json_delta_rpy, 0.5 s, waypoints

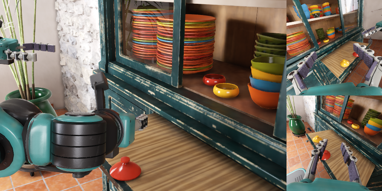R 398 -156 196, 65 70 -30, 74 -68 1, 48. L 336 253 275, 77 -63 -7, -64 -77 -1, 116. Camera 130 -671 457, 48 81 -34, 86 -51 0

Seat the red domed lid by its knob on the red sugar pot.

{"right": {"position": {"x": 22.2, "y": 64.1, "z": -95.1}, "rotation": {"roll": -18.1, "pitch": 16.6, "yaw": 14.0}}, "left": {"position": {"x": 0.0, "y": 0.1, "z": -0.2}, "rotation": {"roll": 0.0, "pitch": -0.1, "yaw": 0.0}}}
